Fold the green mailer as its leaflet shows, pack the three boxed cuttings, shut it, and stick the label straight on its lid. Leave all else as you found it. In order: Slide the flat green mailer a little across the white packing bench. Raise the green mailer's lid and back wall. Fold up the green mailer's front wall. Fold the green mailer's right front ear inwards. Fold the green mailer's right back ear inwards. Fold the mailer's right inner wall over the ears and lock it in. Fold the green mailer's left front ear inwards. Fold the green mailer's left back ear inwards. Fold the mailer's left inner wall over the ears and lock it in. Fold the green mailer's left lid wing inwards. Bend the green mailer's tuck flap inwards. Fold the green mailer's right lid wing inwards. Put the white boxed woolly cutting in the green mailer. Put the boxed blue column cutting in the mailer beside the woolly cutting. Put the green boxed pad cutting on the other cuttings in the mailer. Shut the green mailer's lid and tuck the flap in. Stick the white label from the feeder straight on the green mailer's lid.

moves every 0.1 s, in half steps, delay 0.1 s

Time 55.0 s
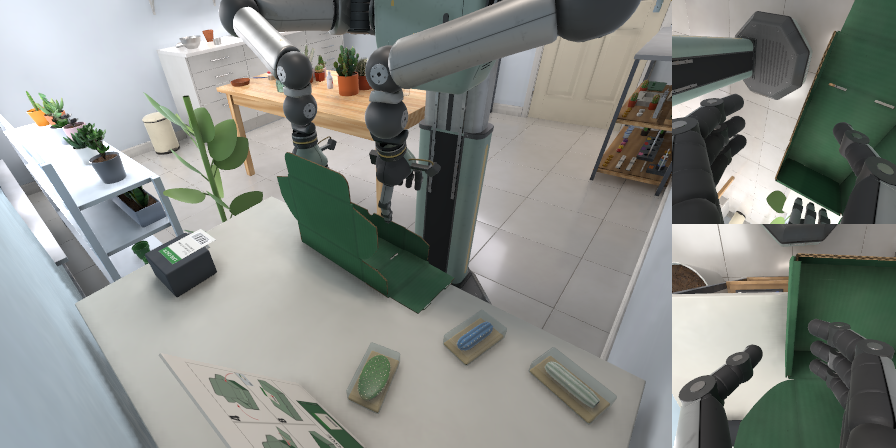C536 R473619447500600500579500439049t500468645i523533647m500535647r477534647e438516504 L526609423514593534449537422085t500558645i523455647m500455647r477455647e582515380

R523492484500436500500 L541490483525432501500t500489500i500505500m500505500r500505500
R523494484500436500500 L541498488525432501500t500490500i500505500m500505500r500505500e634534503
R524498485499436498500 L543508491523434502500t500490500
R524500485499436498500e517490476 L543516496523434502500t500490500m500503500
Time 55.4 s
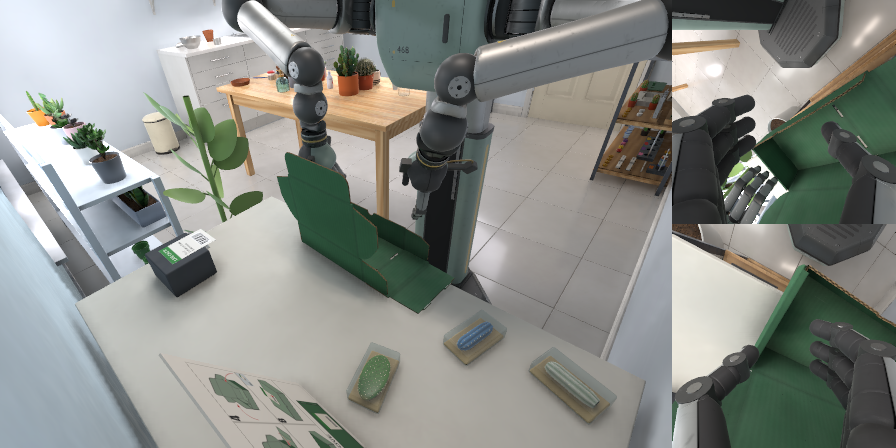C536 R479617443500600500599500484050t500466644i523533647m500534647r477534646e441513498 L535607420491585552492552415064t500546646i523464647m500464647r477464647e613522378

R521506485500436500500e519488472 L536526500523432502500t500500499i500502499
R520510483498436501500e518504473 L530534501523432502500t500494499i500505499m500505499r500505499
R518516486500436500500 L521542502523434502500t500498500i500501500m500501500r500501500
R514520488500436500500 L513546504523434502500t500495500
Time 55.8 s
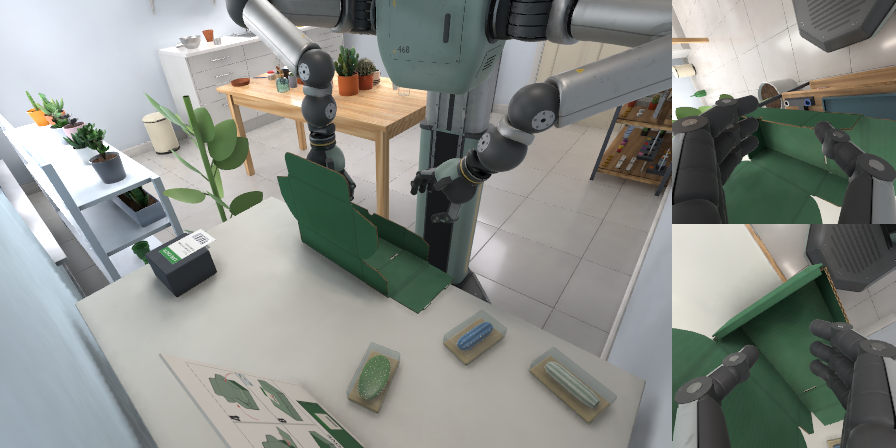C536 R484618439500600500595500532050t500465644i523533647m500534647r477534646e445512493 L542612419462575554532566432054t500540645i523468646m500467647r477467647e640530385

R512534489499446498500 L505544506519448502500t500497500i500498500m500498500r500498500
R514554488499464498500 L502540508512468501500i500499500m500499500r500499500
R511574490500480500500 L499528507504484500500
R507588492
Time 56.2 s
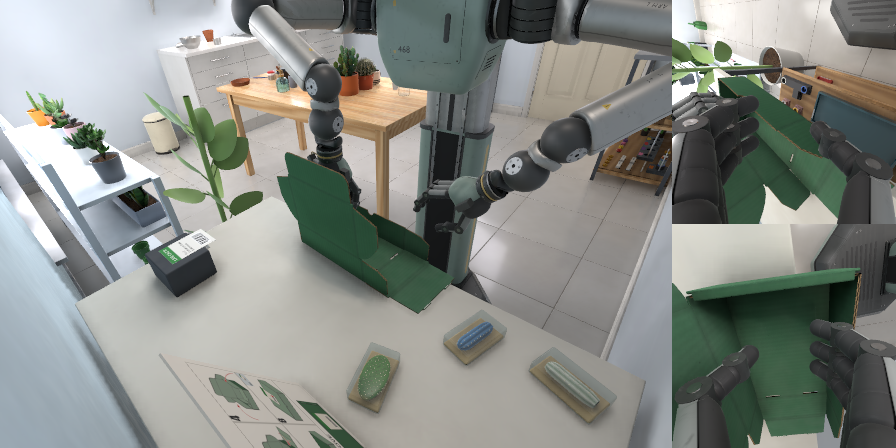C536 R487626436501600500575499566050t500465644i523533647m500534647r477534646e449516487 L544622419442567546553574459050t500536645i523467647m500467647r477467647e651534392

R504572498
R502542504
R502520504
R502512504
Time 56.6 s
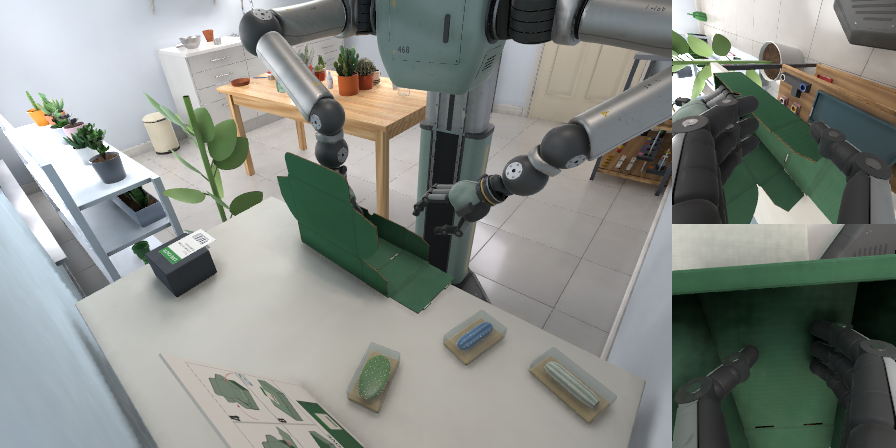C536 R488641434500600501573499569050t500465644i523533647m500534647r477534646e451526483 L544623419441567545554574460050t500535645i523467647m500467647r477467647e651535392

R501510502
hold
Rt500500501
Ri500499500
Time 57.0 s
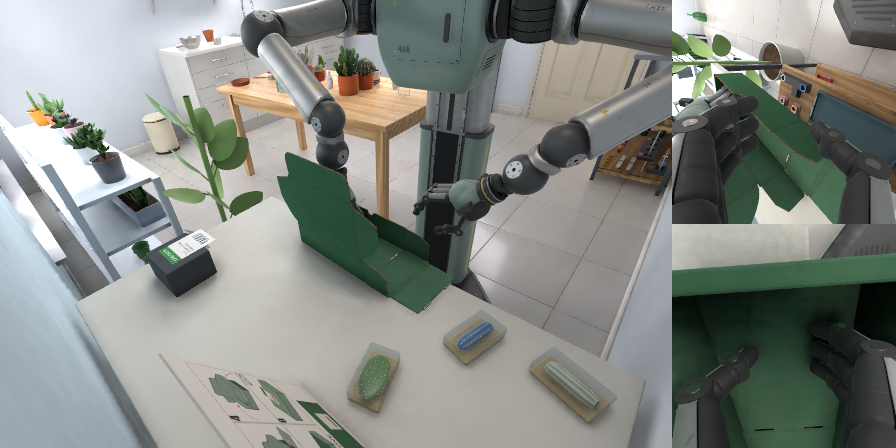C536 R488642434500600500573499569051t500465644i523533646m500534646r477534646e452527483 L544623420441567545554574460050t500535645i523467647m500467647r477467647e651535392

Rm500499500r500499500
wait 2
Rm500498501r500498501 L496498502
Rt500499501
hold
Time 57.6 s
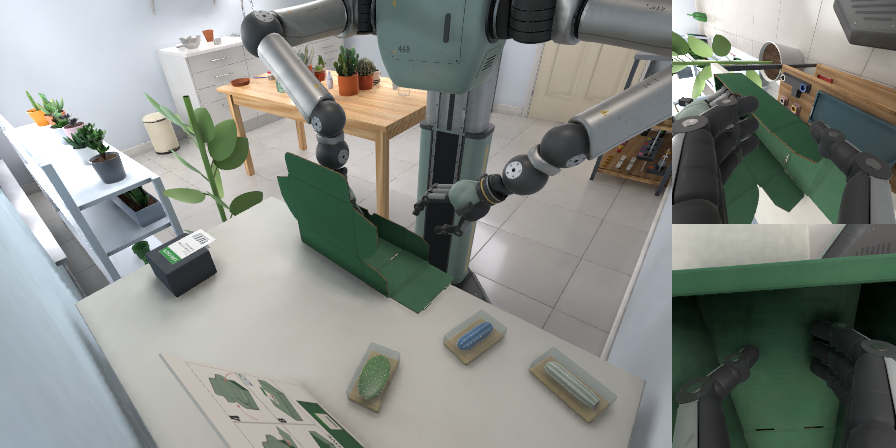C536 R488642434500600500573500569050t500466645i523534646m500534646r477534646e452527483 L544623420441567545554574460050t500535645i523467647m500467647r477467647e651535392

hold
R499512503 L471526492508500512500
R501514502t500499501m500498500r500498500 L443552480515500520500
R501514502500500500500e504504495 L440540470512504514500e433534469
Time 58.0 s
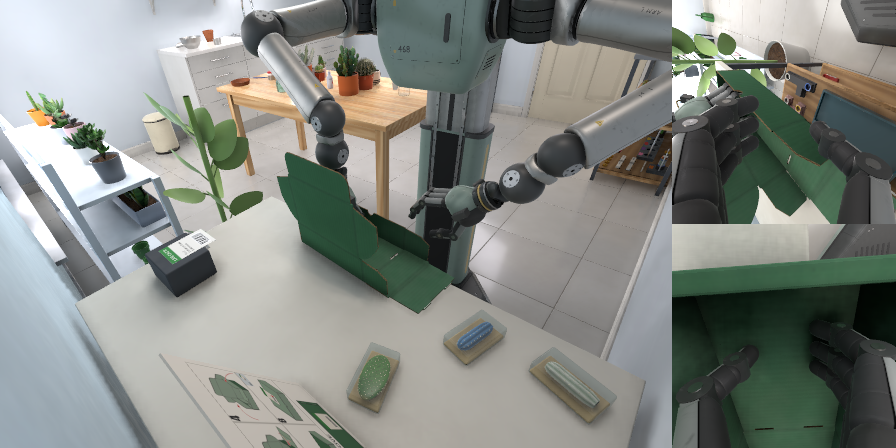C536 R488642434500600500573500569050t500465645i523533646m500533647r477533647e452527483 L539627418437562547550579463050t500535645i523467647m500467647r477467647e648537391

Re504504495 L447510467502506504500e442512474
L443498473494502492500e442502476
L435498486489498483500e433498474
Rr500497500 L431498506487502484500t500499500
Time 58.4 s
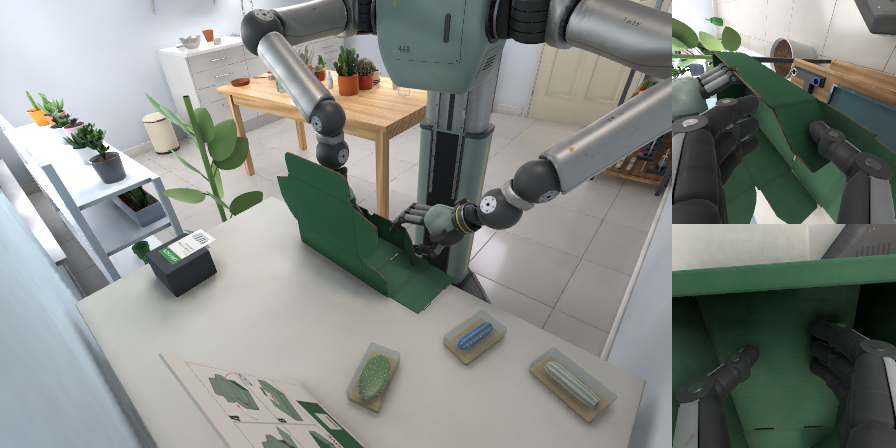C536 R488642434500600500573500569050t500466645i523533646m500533647r477533647e452526483 L527630412439562549549579462050t500535645i523467647m500467647r477467647e635541385

L434498525491508491500
L449498540501510497500
Rm500497500 L467498549511510499500
L486498548518506500500
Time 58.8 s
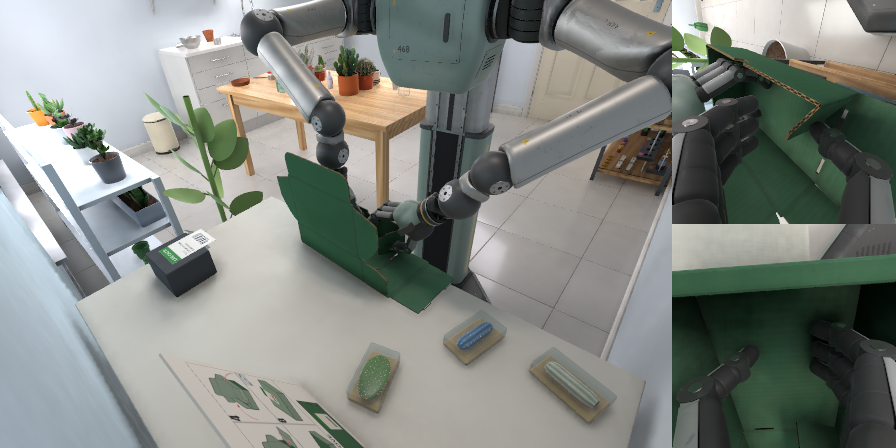C536 R488642434500600500573500569050t500466645i523533646m500533647r477533647e452526483 L515630418446567551552574458050t500535645i523467647m500467647r477467647e620542380

L498498539521504501500
hold
L499500498503500501500
L502500465487496500500t500498500
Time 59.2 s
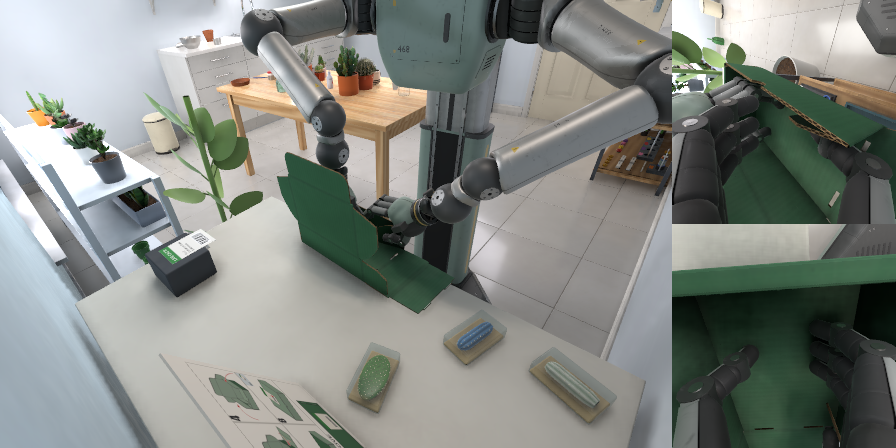C536 R488642434500600500573500569050t500465645i523533646m500533647r477533647e452526483 L514630424447561559550579464050t500535645i523467647m500467647r477467647e617545381

Rt500499500 L512500435475494499500
L534498431482492500500t500499500
Rr500497500 L551498438490492503500t500501500e554478508
R499514503i500501500 L545492443484512513500t500501500
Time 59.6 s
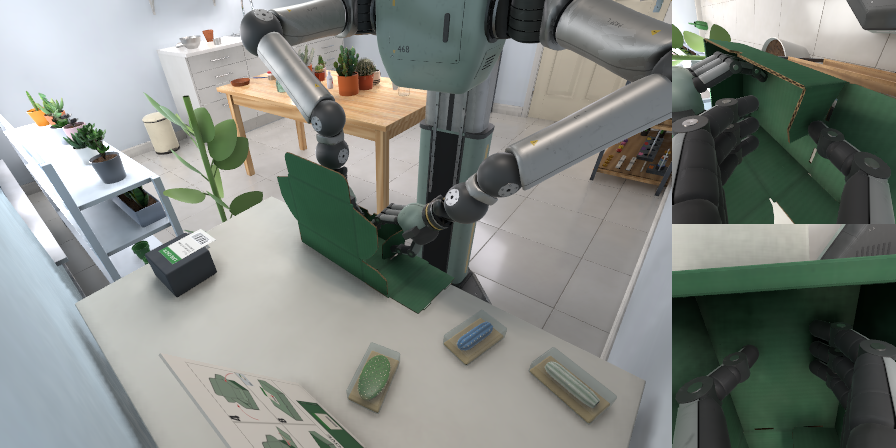C536 R488642434500600500573500569050t500465645i523533646m500533646r477533647e452526483 L519630411444567549552574458049t500534645i523467647m500467647r477467647e622542381

L528484445473536521500
L515484447467548524500
L507486444467548524500
L500492444467548524500
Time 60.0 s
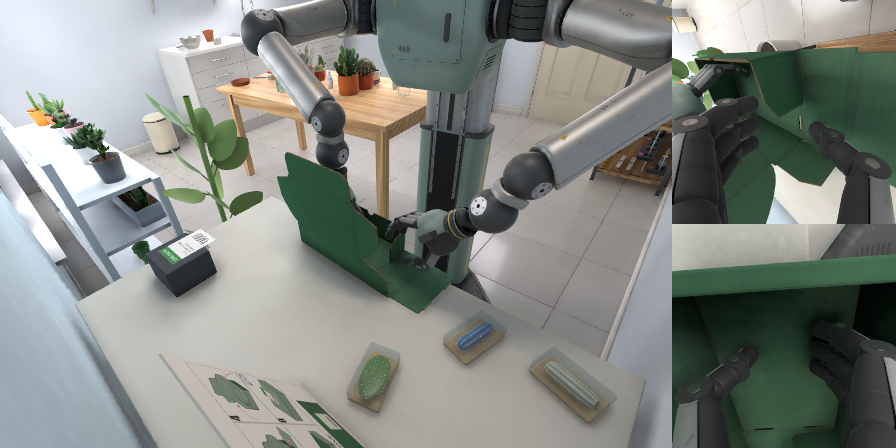C536 R488642434500600500573500569050t500465645i523533646m500533646r477533647e452526483 L525627399446568549526569432049t500534645i523467647m500467647r477467647e627537381

Ri500501501 L493496443467550524500
L485502445464550523500e443478486
L473506448466546522500e435480486
Rt500499501 L455514460477532516500
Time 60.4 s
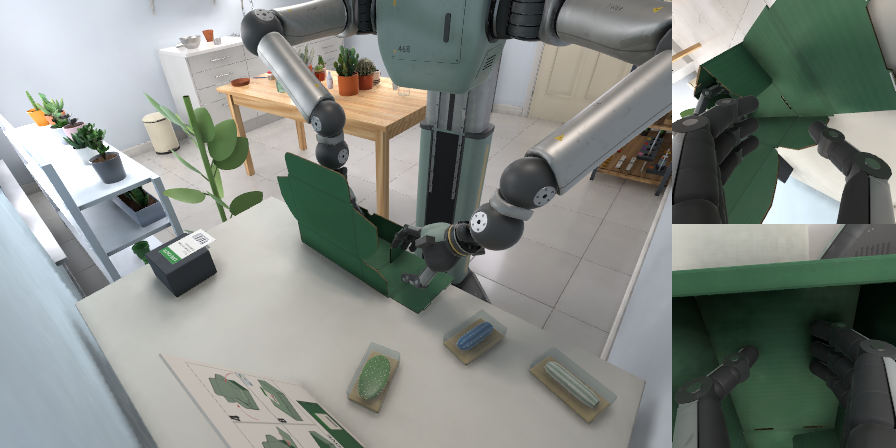C536 R488642434500600500573500569050t500465645i523533647m500533647r477533647e452526483 L523627386452572550486550415049t500534645i523467647m500467647r477467647e618532379

L439520477488516508500
L438516511
Rt500499501 L448504538
L469498545504490494500
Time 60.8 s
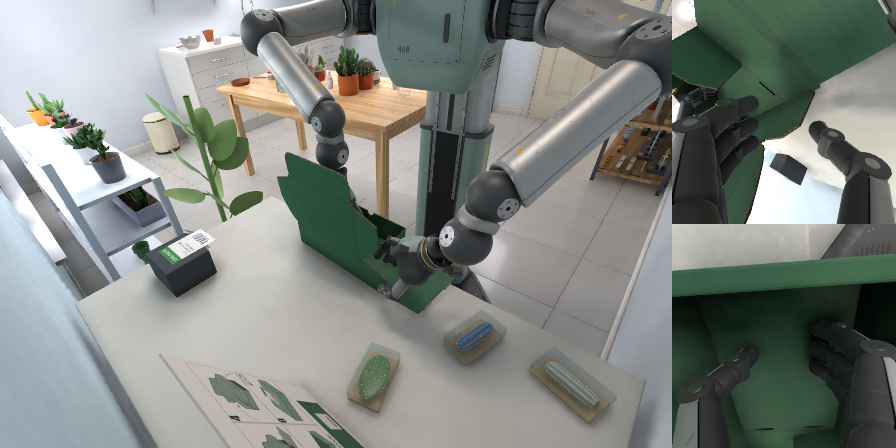C536 R488642434500600500573500569050t500466645i523533647m500533647r477533647e452526483 L511631384454573550473542413049t500534645i523467647m500467647r477467647e604533378

L489498539509480486500
L503496537517468480500
L509496540524458476500
L508498546531448477500
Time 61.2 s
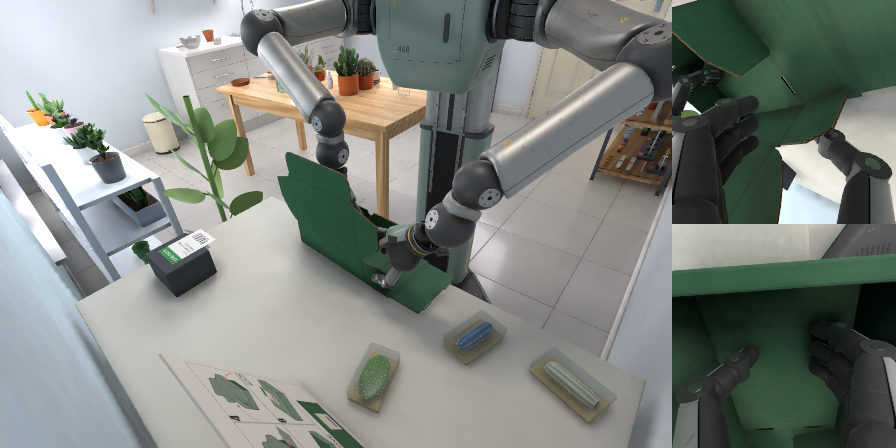C536 R488642434500600500573500569050t500466645i523533647m500533647r477532647e452526483 L509630392453574548495552415050t500535645i523467647m500467647r477467647e605535378

L499502550532442479500e539526507
L485504555522450482500e518520504
Rr500498500 L472504555511466487500t500499500
Ri500500501 L459502548504480498500
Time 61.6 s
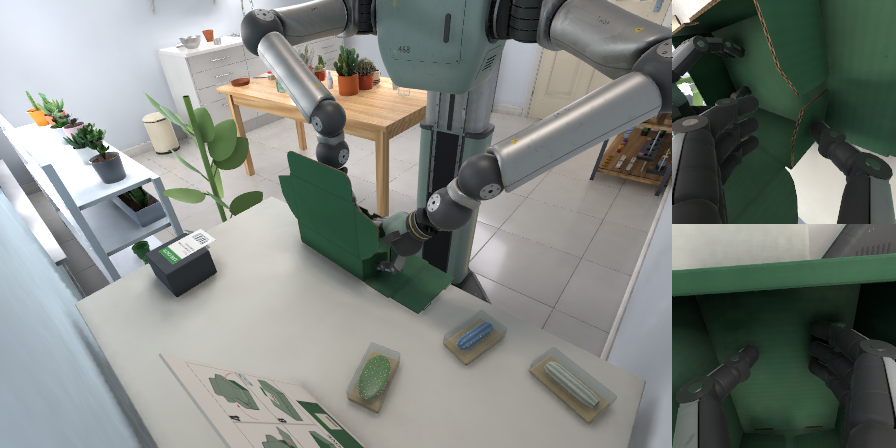C536 R488642434500600500573500569050t500465645i523533647m500533647r477532647e452526483 L508631403446573543533565432050t500535645i523467647m500467647r477467647e612540379

Rr500499500 L449500537499486507500
L454500524494490514500
L463502510490494516500t500498500
L481500503494498510500
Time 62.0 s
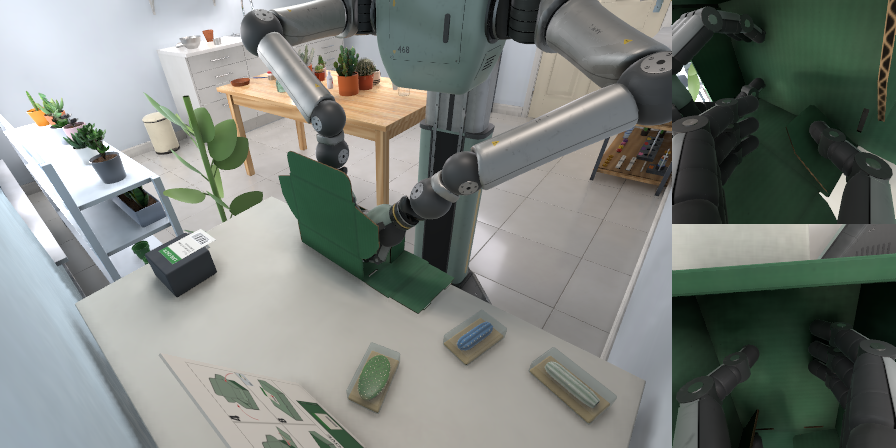C536 R488642434500600500573500569049t500466645i523533647m500532647r477532647e452526483 L498631410438570536536566434050t500535645i523467647m500467647r477467647e609545379

Rm500499500 L500498500499500503500
L537498492506504490500
Rt500498500i500499500 L569496480511510481500
Rr500500501 L571494459505516488500e525466496
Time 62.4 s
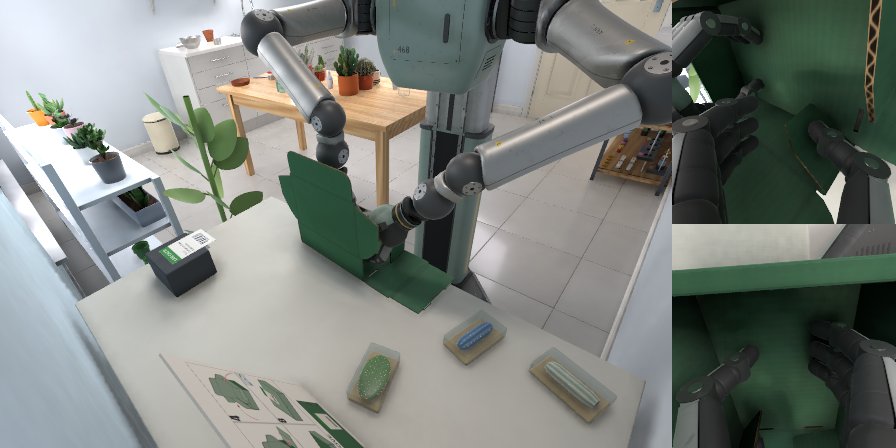C536 R488642434500600500573500569049t500466645i523533647m500532647r477532647e452526483 L502631408440571538536566434049t500534645i523467647m500467647r477467647e611545380

L560496447499520498500t500501500
Rm500500501 L534498462498514501500
Rt500498501r500501500 L511500487
L500498500
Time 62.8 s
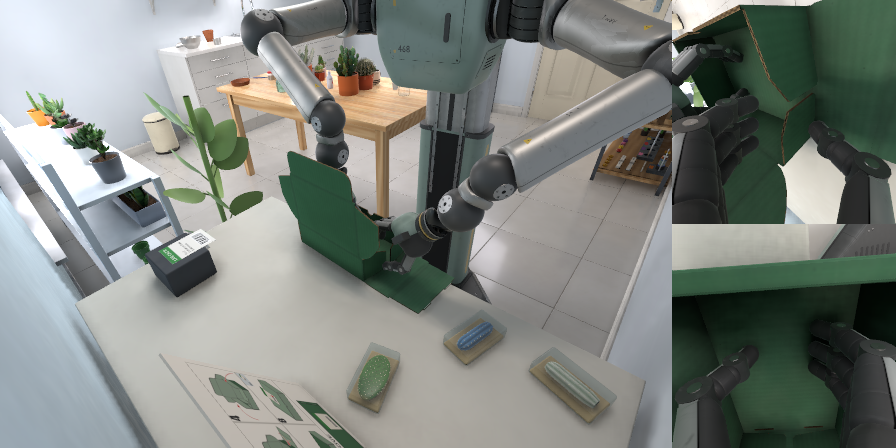C536 R488642434500600500573500569049t500465645i523533647m500532647r477532647e452526483 L512630400446572544531566431049t500534645i523467647m500467647r477467647e616539379

Rm500501500
Rr500501500
hold
R500516504 L521492498498496501500
R500520504r500502500 L559478492494488505500
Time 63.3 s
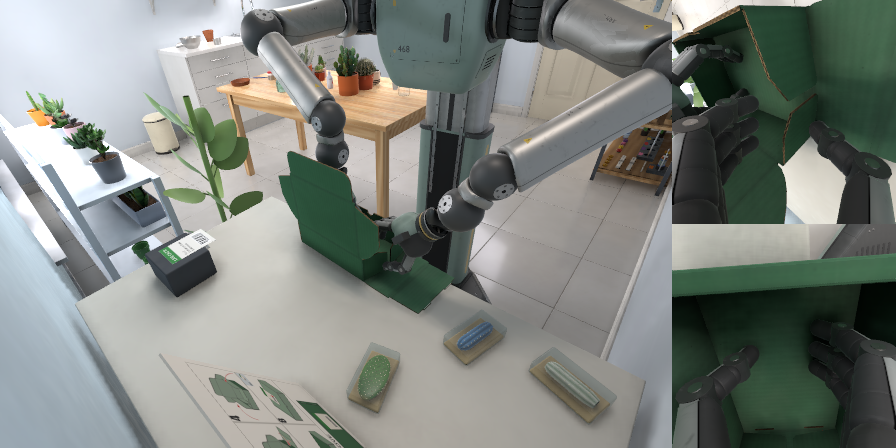C536 R488642434500600500573500569049t500466645i523534646m500532646r477532646e452526483 L512630400446572544531565431049t500535645i523467647m500467647r477467647e616539379

R502522504 L590476492490482507500
Rr500501501 L603488499489482510500
Rt500497501m500501501 L602506506489482510500
L598522510491482509500
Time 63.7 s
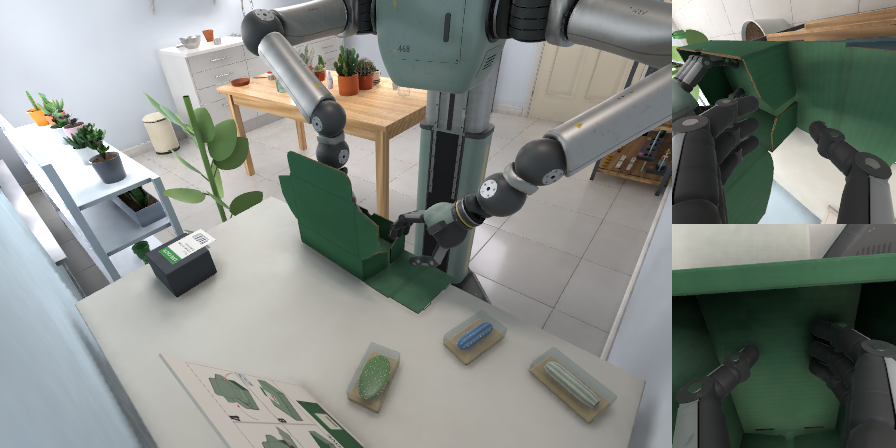C536 R488642434500600500573500569049t500466645i523534646m500533646r477533646e452526483 L530626399438571533535563431049t500535645i523467647m500467647r477467647e638536385

Rr500502501 L592534513491482509500
Ri500498501 L587546516491480509500
Rt500497501r500502501 L582558514490480507500
L575566511488480508500
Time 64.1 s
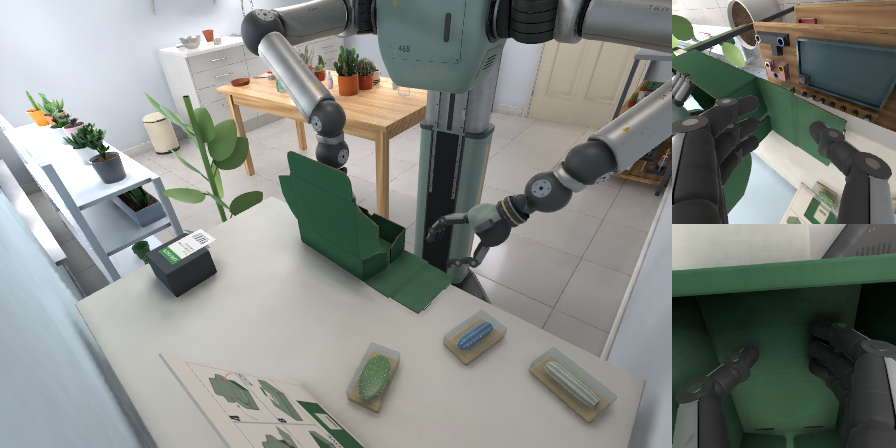C536 R488642434500600500573500569049t500466645i523534646m500533646r477533646e452526483 L550633401430569518541560432049t500535645i523467647m500467647r477467647e658535397

Rt500496502m500502501 L562576506489480510500
L549588499489480510500
L525590487489480510500
L494586471489480510500
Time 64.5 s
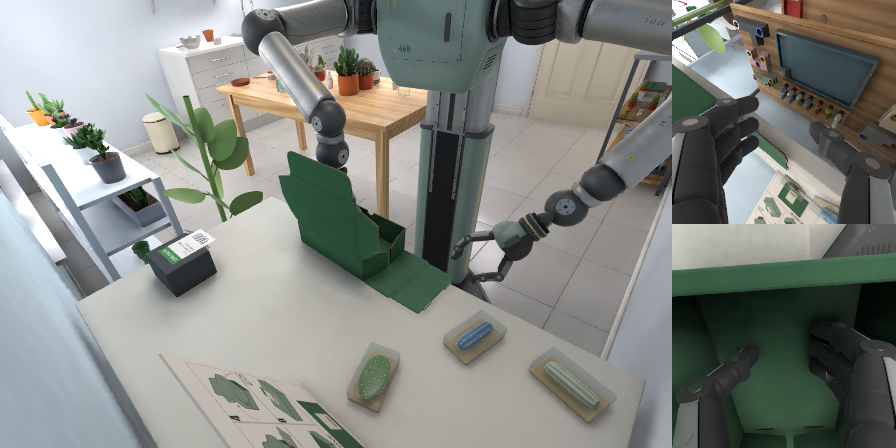C536 R488642434500600500573500569049t500466645i523534647m500533647r477533647e452526483 L564650402424565502547558433049t500535645i523467647m500467647r477467647e659539399

Rt500496501r500503501 L466562459492484506500
Ri500497500m500502501 L448522451
L452492459498496501500
Rt500495501 L477476481
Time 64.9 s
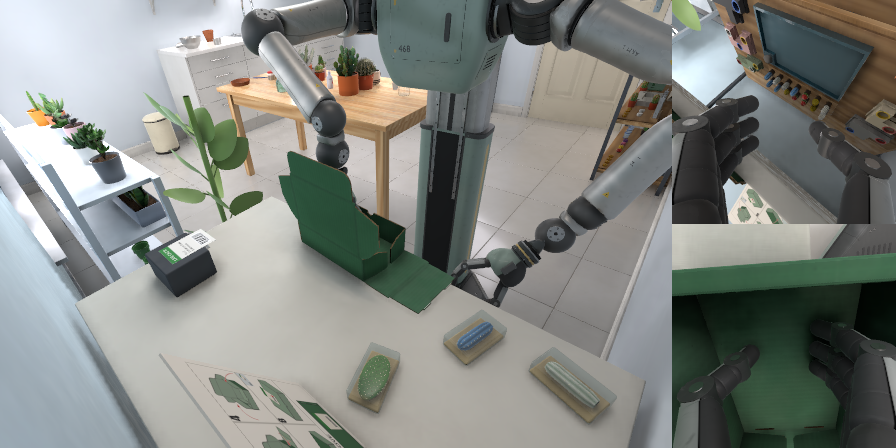C536 R488642434500600500573500569049t500466645i523534647m500533647r477533647e452526483 L559663393421560491551557435049t500535645i523467647m500467647r477467647e649552395

Rm500502501 L496460493500500500500
L506444495
L501430493502504499500
Ri500496500 L489422492506508495500
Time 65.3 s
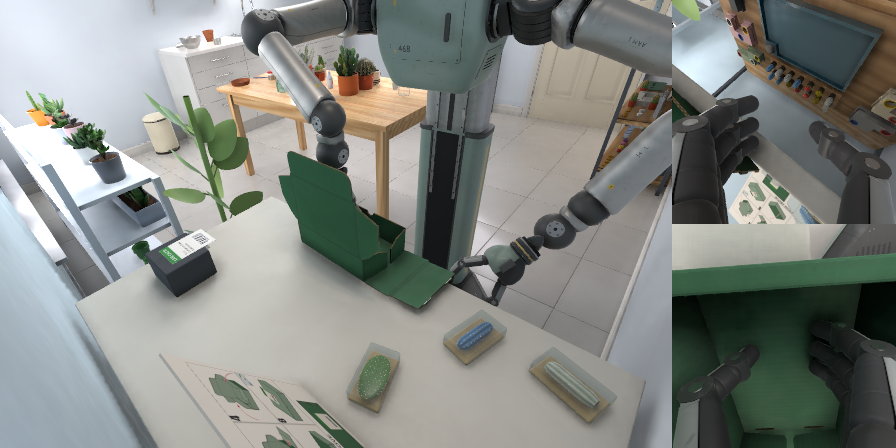C536 R488642434500600500573500569049t500466645i523534647m500533647r477533647e452526483 L557655390421560490551557436049t500535645i523467647m500467647r477467647e653546396

Rt500495501m500503501 L471420492512514492500
L456420493514518488500
L446424496516518487500
L432424495513516491500
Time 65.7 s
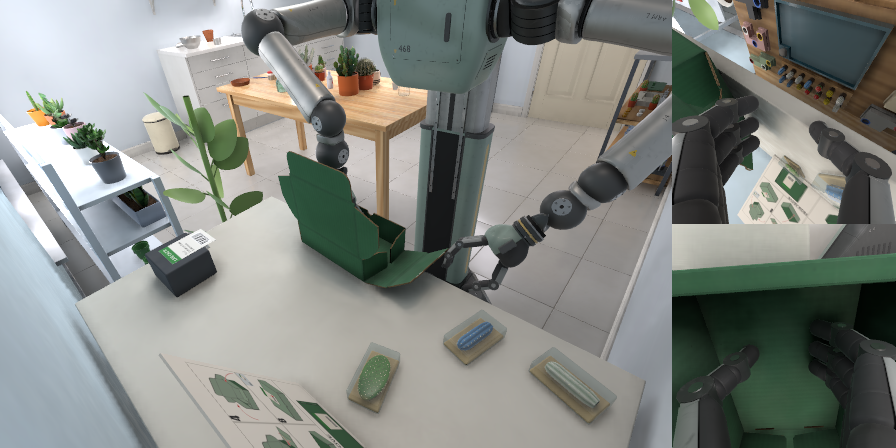C536 R488642434500600500573500569049t500466645i523533647m500532647r477532647e452526483 L553639390425566502549558436050t500535645i523467647m500467647r477468647e659536398

Rt500494500r500504501 L431440506511514490500
L430448509508510494500e459496469
Rt500494501 L447456514508496489500e464490474
Rm500504501 L473464518510476479500e479492486
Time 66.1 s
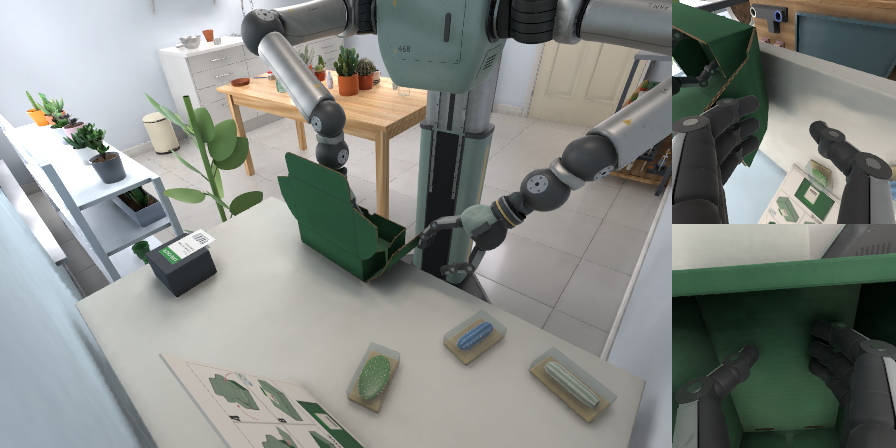C536 R488642434500600500573500569049t500465645i523533647m500532647r477532647e452527483 L539625390430569515546561436050t500535645i523468647m500467647r477467647e652535393

L491468522513464473500e483490489
L496470522517460471500
L481476528513476477500i500498500
Rr500505501 L454486542506500490500
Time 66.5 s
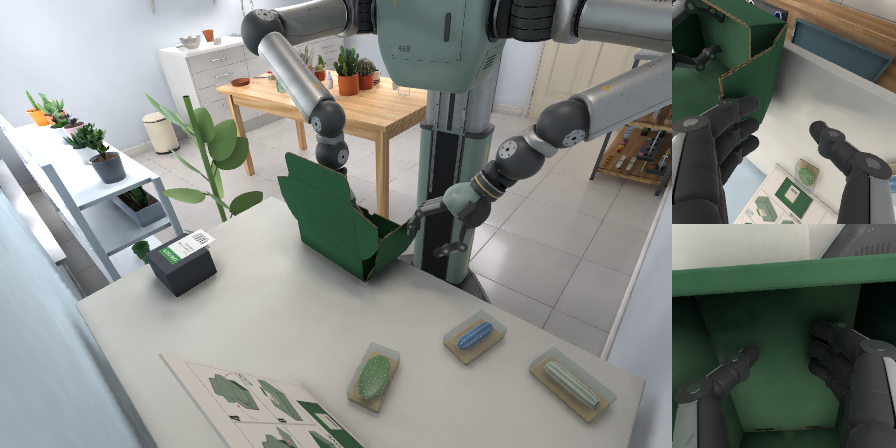C536 R488642434500600500573500569049t500465645i523533647m500532646r477532646e452526483 L535618394440580507570556455050t500535645i523468647m500467647r477467647e647532390

Rm500505501 L439496552497516495500
L437508553486520489500
L443516547478520484500e386504462
L454520537476520483500e386498471
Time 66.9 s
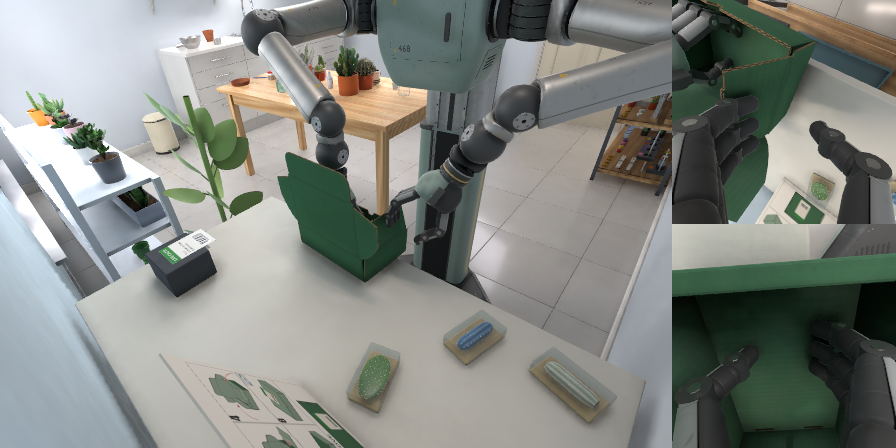C536 R488642434500600500573500569049t500465645i523533647m500532646r477532646e452526483 L524617404448585509571549450050t500535645i523467646m500467647r477467647e631534382

L463522528474520484500e390498483
Rt500494502m500505501 L467526524473520482500i500497501e388498488
Ri500496500r500505501 L472532519475520482500i500496501
L476538515475522482500i500495501
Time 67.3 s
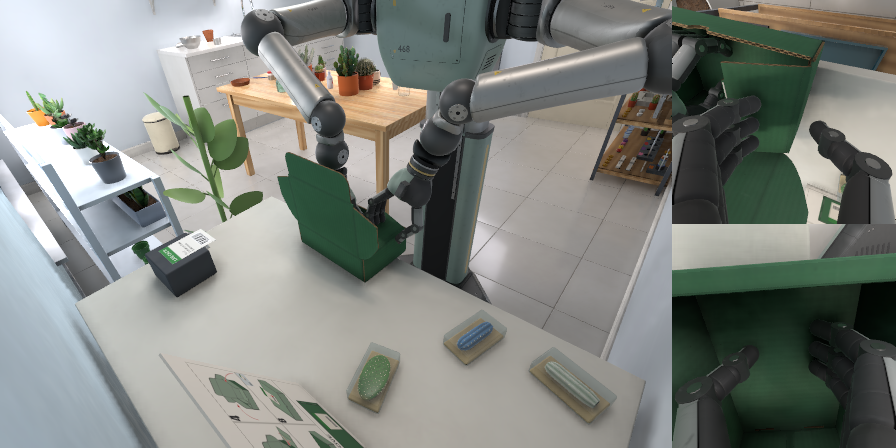C536 R488642434500600500573500569049t500466645i523533647m500532646r477533646e452526483 L516622410459591500567529432050t500535645i523469646m500467647r477467647e608533378

L485532510482516487500
Rr500506501 L494516505492508493500
Rm500505501
Ri500495500 Lt500498500
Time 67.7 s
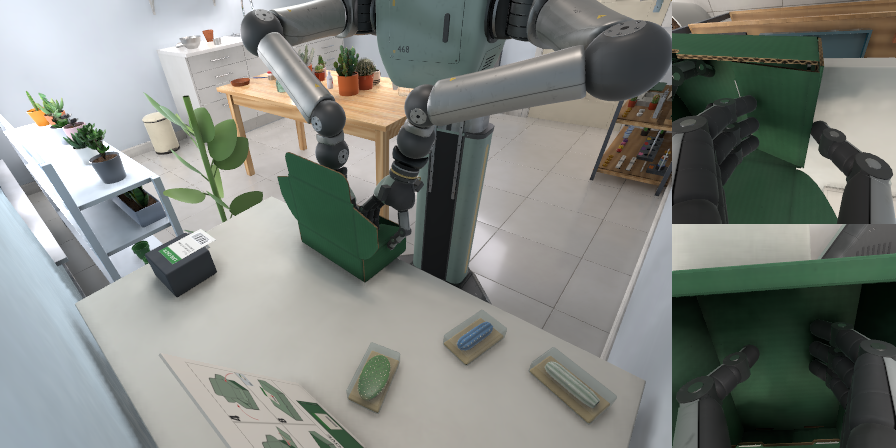C536 R488642434500600500573500569049t500466645i523534647m500533647r477533647e452526483 L513627412468594492560514422051t500536645i523465647m500467647r477467647e592534378

Rt500493501m500506501
L497508499502504499500t500499500i500503500m500504500r500504500
L496516493504514498500i500505500m500505500r500505500
L496524488508512498500m500505500r500505500
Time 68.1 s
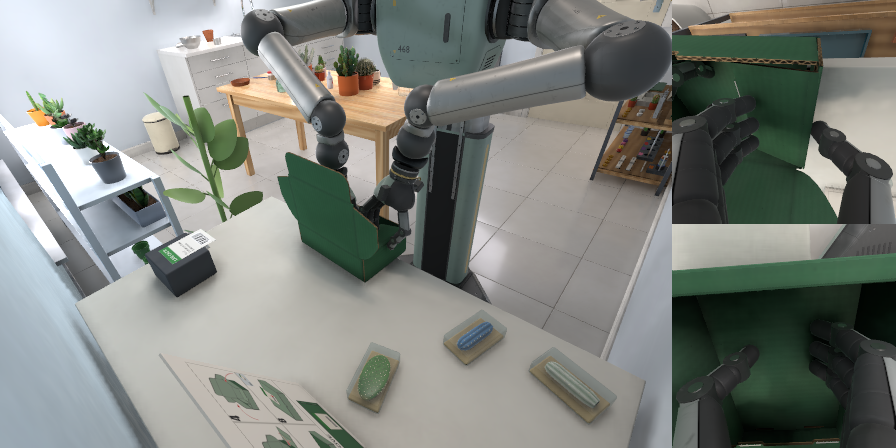C536 R488642434500600500573500569049t500466645i523533647m500533646r477533646e452526483 L513628412468595493559514421050t500536645i523465647m500468647r477468647e593534378

L496526488512500496500i500505500m500505500r500505500
L496526488512488496500i500500499m500505500r500505500
L497528490512478496500t500500499m500505500r500505500
L497528490513476495500i500499500m500501500r500505500
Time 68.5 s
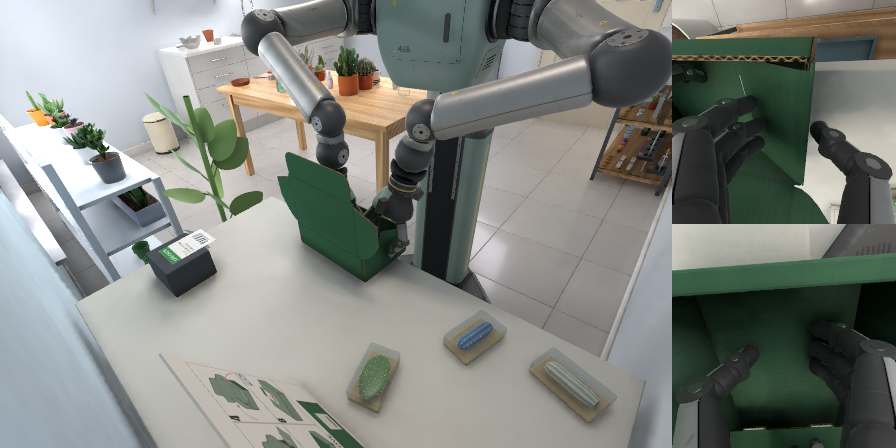C536 R488642434500600500573500569050t500466645i523533647m500533646r477533646e452526483 L512633410470595501559519421044t500536645i523467647m500474647r477474647e594537378

Rt500494501 L500526491513482495500r500505500
L502524490514494493500t500499500r500501499
L501520488517508489500t500494500i500503500m500504499r500503499
L499514489518512491500
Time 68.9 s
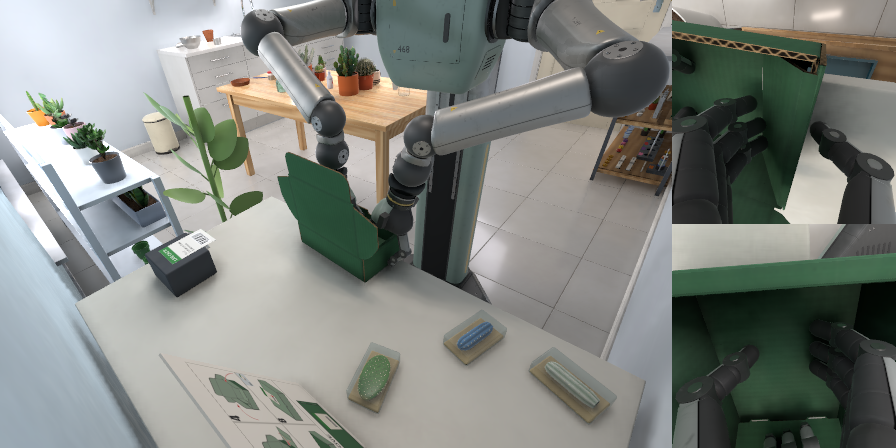C536 R488642434500600500573500568050t500466645i523533647m500533646r477533646e452527483 L512638408474596507568524431043t500535644i523466647m500474647r477477647e594540379

L500508491513508495500t500494499i500504499m500504499r500504499
L503502492504506498500t500493499i500504499m500505499r500506499
Ri500495500 L503500492495508498500t500493498i500505499m500505499r500507499e488488499
L502498495488506495500t500494499i500504500m500506499r500507499
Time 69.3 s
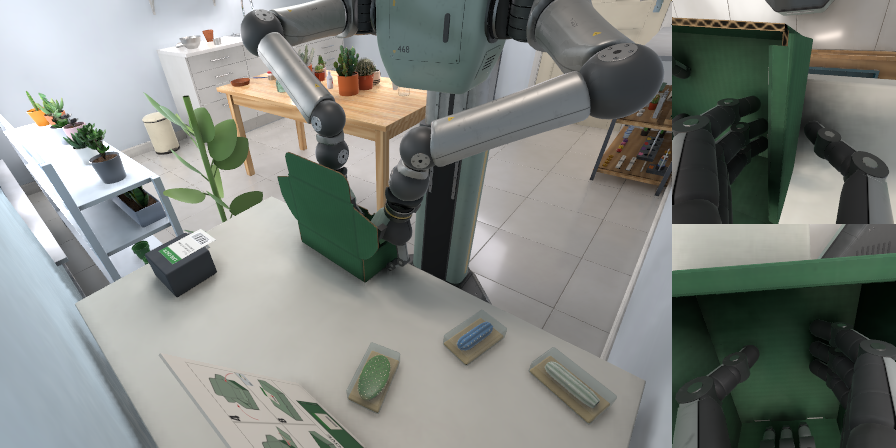C536 R488642434500600500573500568050t500466645i523533647m500533646r477533646e452526483 L513640406479596518564528429033t500529644i523470646m500477646r477478646e593541379

L500496496486502494500t500494499i500505500m500507499r500508499
L501498497487496493500t500494499i500504500m500508499r500509498
L500498496486494491500t500494499i500505500m500509499r500510498
L502498495486494491500t500493498i500505499m500509498r500510497
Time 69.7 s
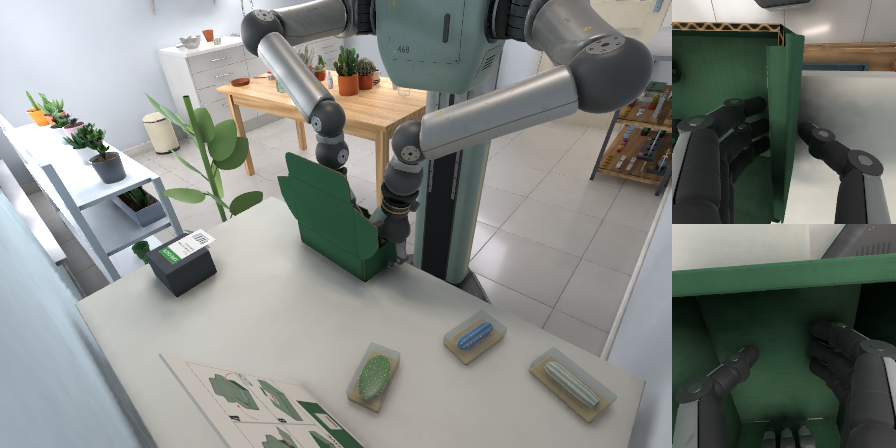C536 R488642434500600500573500568050t500466645i523533646m500533646r477533647e452527483 L513640406483598510564519425024t500522643i523475646m500480646r477481647e589539379

L502498495486494491500t500493498i500505499m500510497r500511497
Rm500505501 L501498493489494492500t500492498i500504499m500511497r500512497
Lt500492498r500513497
Lt500491497i500504499m500512497r500513496
